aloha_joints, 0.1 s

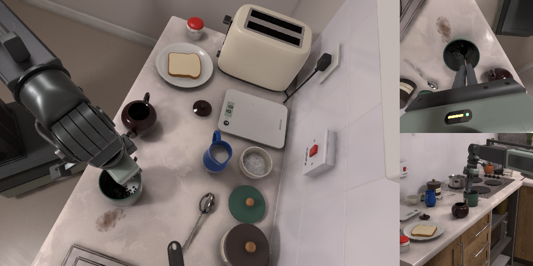R joints 72 195 10 -90 -89, 317 -665 105, 17 6 -98, -30 96 0, 7. Torso joints 758. Camera 293 -872 703, 34 33 -88, 87 -46 17
[1.253, 0.195, 0.180, -1.571, -1.552, 0.06, 0.758]

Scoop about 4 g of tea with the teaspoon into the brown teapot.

[1.225, 0.196, 0.075, -1.573, -1.524, 0.00, 0.758]
